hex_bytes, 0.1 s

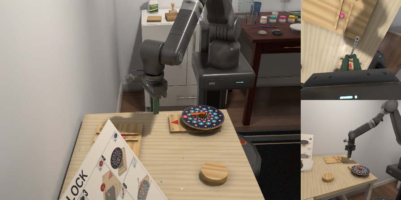R -2 601 944, 0 100 0, -40 0 92, 12. Camera 686, -2 51 86, 100 3 0

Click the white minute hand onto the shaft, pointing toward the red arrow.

6A979C7D07FF803815FFF
